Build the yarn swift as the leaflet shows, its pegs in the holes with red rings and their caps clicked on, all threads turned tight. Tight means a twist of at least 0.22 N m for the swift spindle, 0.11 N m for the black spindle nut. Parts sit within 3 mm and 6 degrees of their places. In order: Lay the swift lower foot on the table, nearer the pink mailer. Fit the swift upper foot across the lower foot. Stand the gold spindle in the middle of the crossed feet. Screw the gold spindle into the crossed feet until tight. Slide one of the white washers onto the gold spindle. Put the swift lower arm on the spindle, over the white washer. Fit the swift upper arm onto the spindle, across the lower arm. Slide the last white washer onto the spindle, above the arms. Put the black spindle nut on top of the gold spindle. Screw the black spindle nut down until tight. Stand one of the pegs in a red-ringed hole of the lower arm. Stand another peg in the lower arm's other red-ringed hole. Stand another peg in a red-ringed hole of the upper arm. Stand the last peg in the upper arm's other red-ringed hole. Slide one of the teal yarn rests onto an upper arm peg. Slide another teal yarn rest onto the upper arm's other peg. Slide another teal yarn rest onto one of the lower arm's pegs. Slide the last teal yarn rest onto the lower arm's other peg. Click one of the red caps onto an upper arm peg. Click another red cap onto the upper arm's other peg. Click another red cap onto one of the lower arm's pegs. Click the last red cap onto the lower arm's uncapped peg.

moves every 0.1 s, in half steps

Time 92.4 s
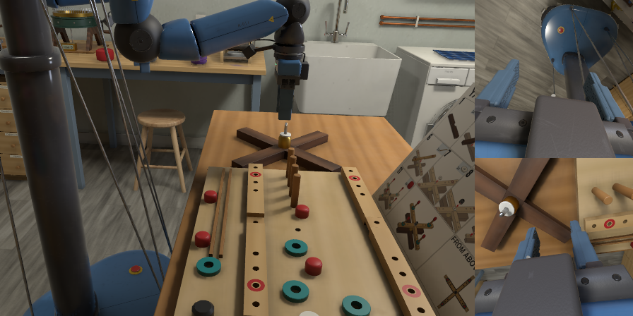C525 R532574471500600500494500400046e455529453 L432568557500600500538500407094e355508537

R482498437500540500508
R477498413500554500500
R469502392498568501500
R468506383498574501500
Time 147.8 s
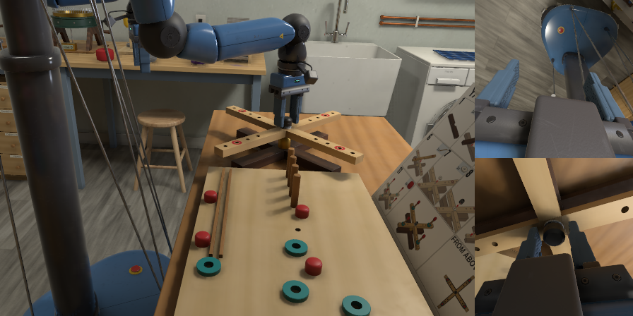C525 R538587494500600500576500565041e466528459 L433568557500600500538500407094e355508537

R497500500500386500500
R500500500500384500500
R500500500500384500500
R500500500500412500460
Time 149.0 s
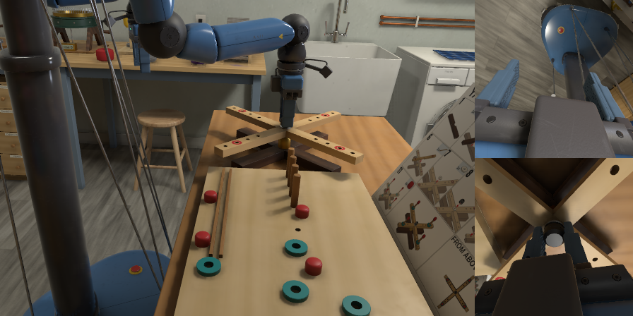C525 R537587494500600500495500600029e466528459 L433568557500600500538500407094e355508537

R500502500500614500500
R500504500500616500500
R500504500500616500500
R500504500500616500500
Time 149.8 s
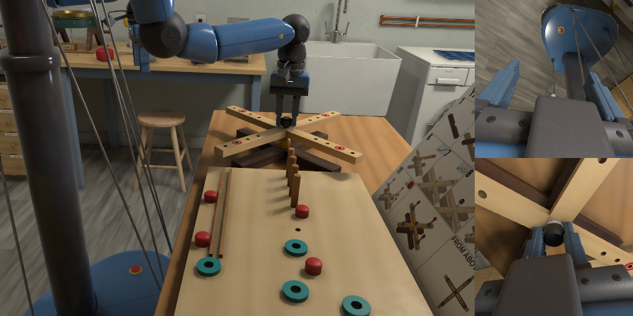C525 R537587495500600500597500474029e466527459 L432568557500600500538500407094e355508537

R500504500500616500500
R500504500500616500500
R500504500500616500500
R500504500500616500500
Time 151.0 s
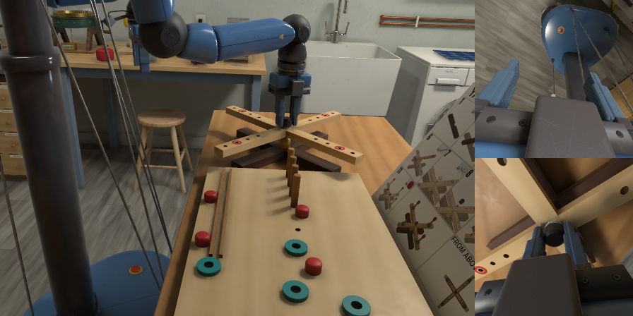C525 R537587494500600500402500479029e466527459 L432568557500600500538500407094e355508537

R500504500500616500500
R500504500500614500500
R500504500500616500500
R500504500500590500500
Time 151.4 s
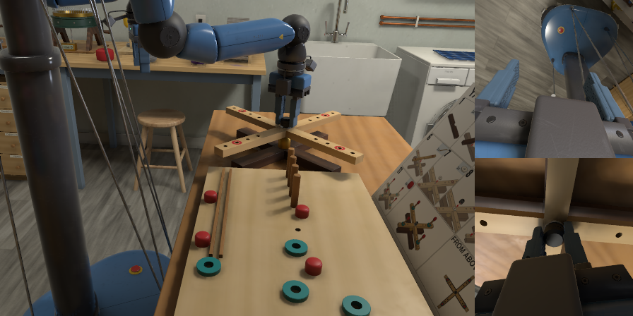C525 R537587494500600500422500563029e466527459 L432568557500600500538500407094e355508537

R500504500500542500500
hold
hold
R500504500500500500512
hold
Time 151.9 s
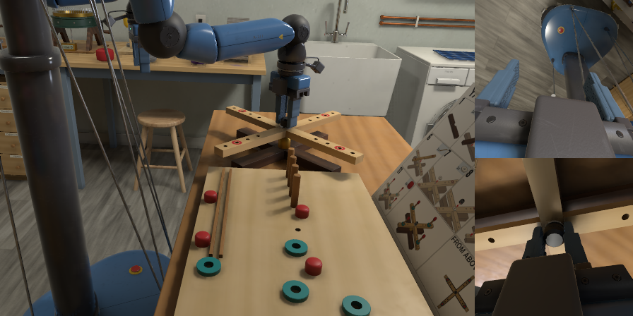C525 R537587494500600500436500577029e466527459 L432568557500600500538500407094e355508537

hold
R500504500500498500500
hold
hold
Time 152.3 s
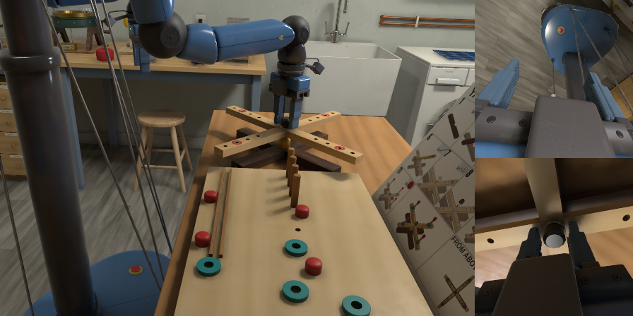C525 R537588494500600500435500576041e466528459 L433568557500600500538500407094e355508537

R500498500500492500500
R499496498500450500500
R500496500500406500500
R500498500500388500500
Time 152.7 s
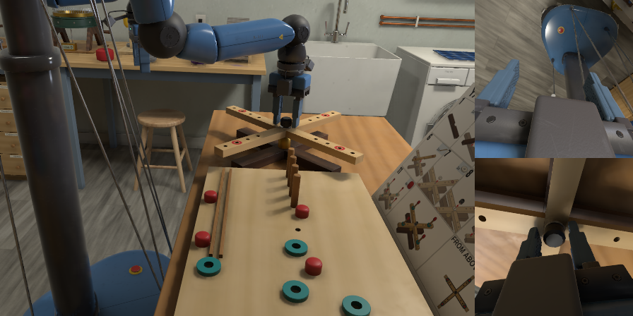C525 R537587494500600500407500537041e466528459 L433568557500600500538500407094e355508537

R500498500500386500500
R500500500500384500500
R500500500500384500500
R500500500500384500500
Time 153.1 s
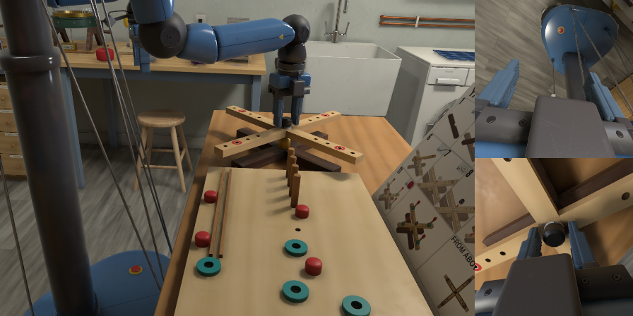C525 R537587494500600500413500451041e466528459 L433568557500600500538500407094e355508537

R500500500500384500500
R500500500500384500500
R500498500500384500500
R500498500500386500500
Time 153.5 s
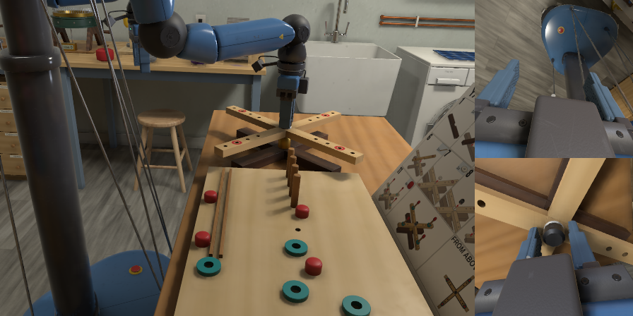C525 R537587494500600500483500401041e466527459 L433568557500600500538500407094e355508537

R500500500500386500500
R500500500500384500500
R500500500500384500500
R500500500500384500500
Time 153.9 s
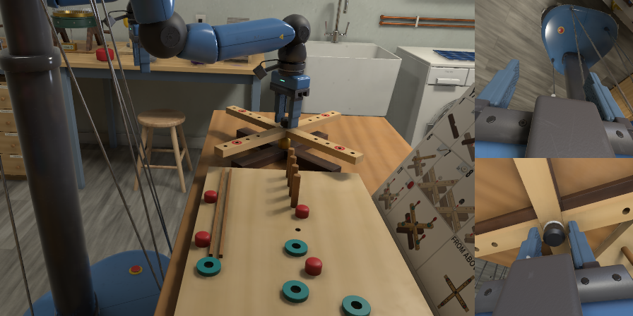C525 R537587494500600500566500425041e466527459 L433568557500600500538500407094e355508537

R500500500499384498500
R500500500499384498500
R500500500500384500500
R500500500500384500500
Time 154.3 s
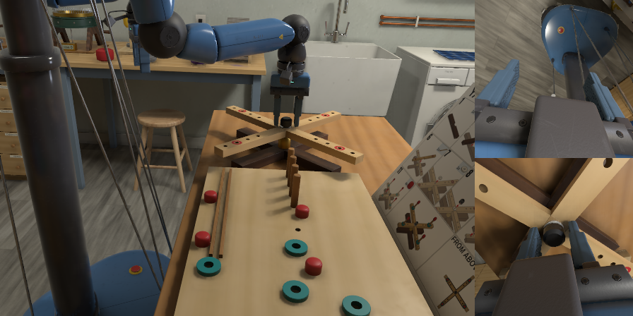C525 R538587494500600500600500504041e466528459 L433568557500600500538500407094e355508537

R500500500500384500500
R500500500500386500500
R500498500500386500500
R500498500499384498500
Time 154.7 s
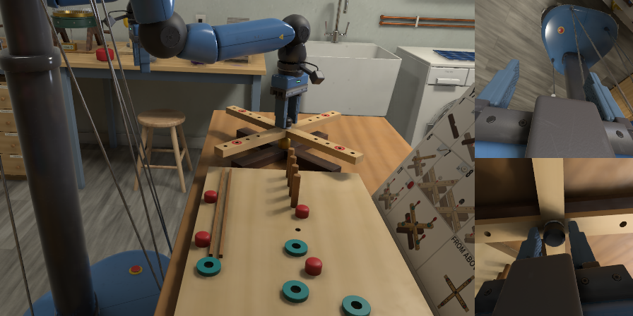C525 R538587494500600500560500580041e466527459 L433568557500600500538500407094e355508537

R500500500499384498500
R497500500500384500500
R499500498500392500460
R500500500500434500500
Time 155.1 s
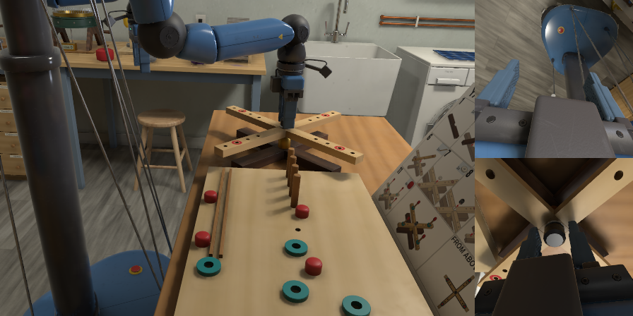C525 R537587494500600500483500598041e466528459 L433568557500600500538500407094e355508537

R500500500500478500500
hold
hold
hold
R500500500500510500500
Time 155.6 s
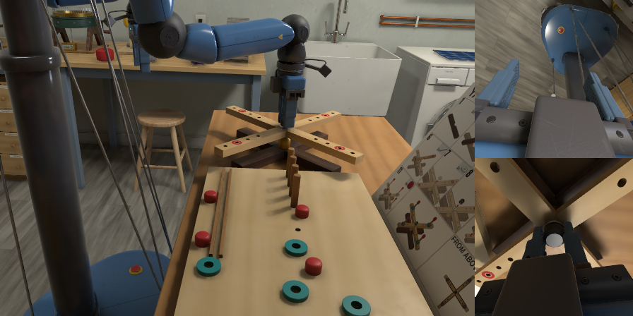C525 R537587494500600500478500598028e466528459 L433568557500600500538500407094e355508537

R500500500500550500500
R500502500500592500500
R500502500500612500500
R500504500500616500500
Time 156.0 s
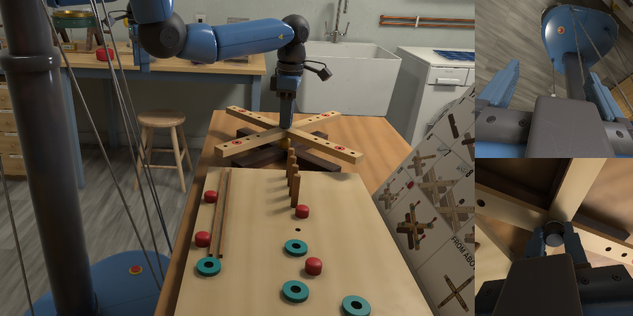C525 R537587494500600500526500596028e466528459 L433568557500600500538500407094e355508537

R500504500500616500500
R500504500500616500500
R500504500500616500500
R500504500500616500500
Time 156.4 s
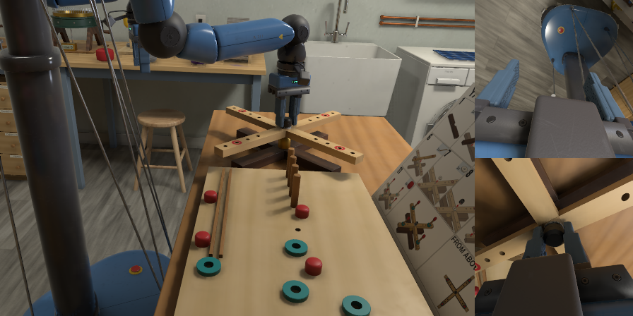C525 R537587495500600500596500529028e466527459 L432568557500600500538500407094e355508537

R500504500500614500500
R500504500500616500500
R499504498500616500500
R499504498502616499500
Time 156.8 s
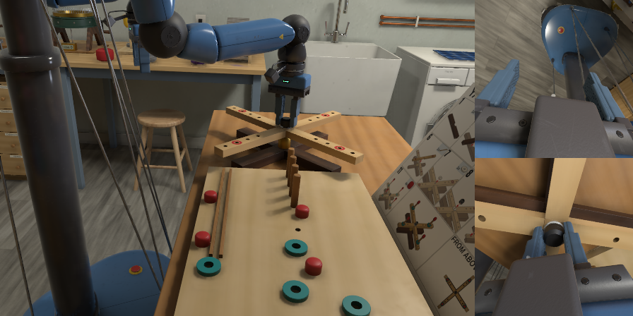C525 R538587495500600500583500444028e466527459 L433568557500600500538500407094e355508537

R499504498500616500500
R500504500500616500500
R500504500500614500500
R500504500500614500500
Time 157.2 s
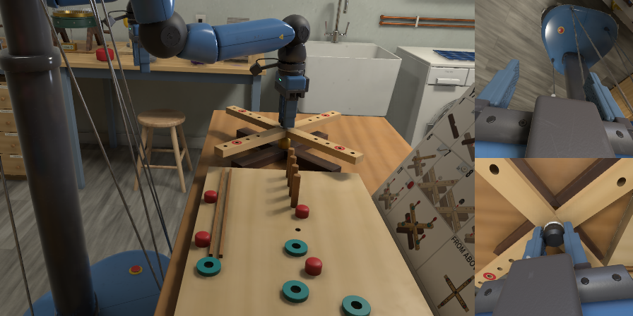C525 R538588494500600500520500402028e466527459 L432568557500600500538500407094e355508537

R499504498500616500500
R500504500500616500500
R500504500500616500500
R500504500500616500500
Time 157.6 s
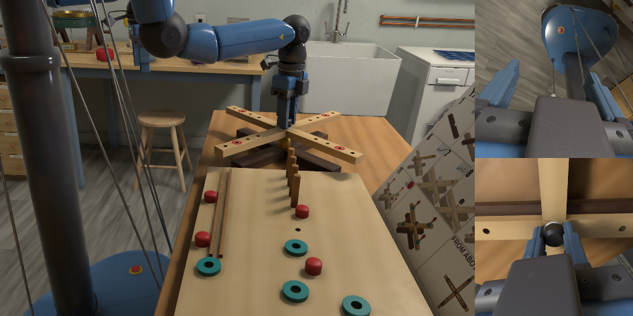C525 R538588494500600500428500431028e466527459 L432568557500600500538500407094e355508537

R500504500500616500500
R500504500500616500500
R500504500500614500500
R500504500500616500500
